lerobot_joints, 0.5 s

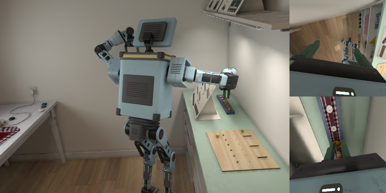R joints 74 69 -63 89 -102 84 -10, 468 -483 876, -1 0 -100, 48 -88 -1, 21. L joints 148 62 -92 107 118 -115 51, 381 339 1248, 0 0 -100, 0 -100 0, 110. Torso joints 462. Base. Camera -1391 -793 1670, 80 47 -37, 47 -88 -10
{"right_j1.pos": 73.8, "right_j2.pos": 68.7, "right_j3.pos": -63.0, "right_j4.pos": 89.4, "right_j5.pos": -102.0, "right_j6.pos": 83.7, "right_j7.pos": -10.3, "right_grip.pos": 19, "left_j1.pos": 148.3, "left_j2.pos": 62.1, "left_j3.pos": -91.8, "left_j4.pos": 106.9, "left_j5.pos": 118.3, "left_j6.pos": -114.9, "left_j7.pos": 50.8, "left_grip.pos": 100, "t1.pos": 462.1, "forward.pos": 0.0, "left.pos": 0.0, "turn_left.pos": 0.0}

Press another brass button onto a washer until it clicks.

{"right_j1.pos": 73.8, "right_j2.pos": 68.7, "right_j3.pos": -63.0, "right_j4.pos": 89.4, "right_j5.pos": -102.0, "right_j6.pos": 83.6, "right_j7.pos": -10.3, "right_grip.pos": 0, "left_j1.pos": 148.3, "left_j2.pos": 62.0, "left_j3.pos": -91.8, "left_j4.pos": 106.8, "left_j5.pos": 118.3, "left_j6.pos": -115.0, "left_j7.pos": 50.8, "left_grip.pos": 100, "t1.pos": 462.1, "forward.pos": 9.9, "left.pos": 7.0, "turn_left.pos": 4.5}
